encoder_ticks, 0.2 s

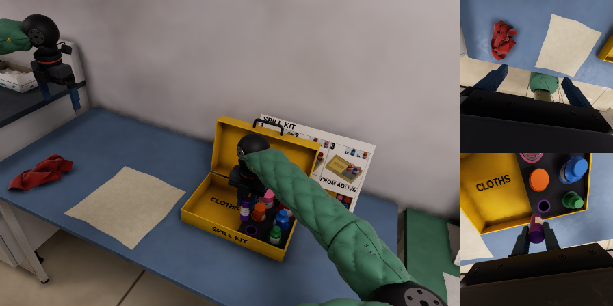R joints 92 59 -96 110 -90 86 -127, 728 -322 927, -1 0 -100, -3 -100 0, 27. L joints 110 59 -94 114 -75 98 -124, 678 296 1136, 0 0 -100, 0 -100 0, 110. Torso joints 620. Base. Camera 84 -507 1634, 74 29 -61, 40 -91 6
3100,2720,954,3305,1021,3021,602,27,3297,2718,983,3351,1189,3159,641,110,620,0,0,2048

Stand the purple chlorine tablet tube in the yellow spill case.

3109,2732,932,3286,1016,3009,558,19,3303,2716,986,3346,1196,3166,640,110,611,0,0,2048
